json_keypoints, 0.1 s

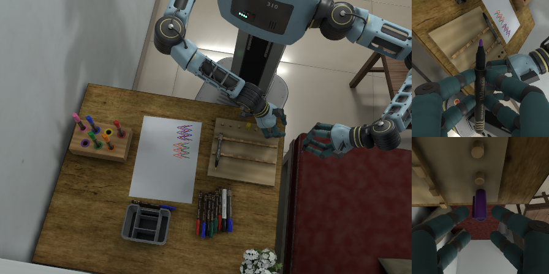R 361 217 55, -15 57 -81, -97 -26 0, 26, tips 18 -21 131, 19 21 131, -19 20 131, -19 -20 131. L 414 316 166, 17 -72 -67, -37 -68 63, 6, tips 19 11 129, 19 -11 130, -19 -12 130, -19 11 130. Base. Camera 957 171 1235, -36 -13 -93, -44 90 4
{"right": {"points": [378.5, 148.5, 152.0, 382.6, 222.6, 55.0, 338.5, 210.9, 55.0], "thumb": [18.2, -20.8, 131.0], "index": [18.6, 21.0, 131.2], "middle": [-18.6, 20.3, 131.2], "ring": [-18.6, -20.5, 130.8]}, "left": {"points": [393.3, 402.1, 246.7, 408.8, 306.7, 174.4, 418.6, 324.6, 157.7], "thumb": [18.6, 11.1, 129.4], "index": [18.6, -11.5, 129.8], "middle": [-18.6, -11.8, 129.7], "ring": [-18.6, 10.8, 130.2]}, "base": [0.0, 0.0, 0.000]}

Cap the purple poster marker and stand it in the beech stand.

{"right": {"points": [378.1, 148.3, 151.7, 381.5, 222.2, 54.7, 339.0, 210.9, 54.6], "thumb": [18.2, -18.3, 131.0], "index": [18.6, 18.6, 131.1], "middle": [-18.6, 17.7, 131.3], "ring": [-18.6, -18.6, 130.8]}, "left": {"points": [393.3, 402.2, 246.7, 409.9, 308.9, 172.4, 417.3, 322.4, 159.7], "thumb": [18.7, -23.0, 105.4], "index": [18.6, 36.7, 74.6], "middle": [-18.6, 35.9, 74.0], "ring": [-18.6, -37.7, 75.5]}}
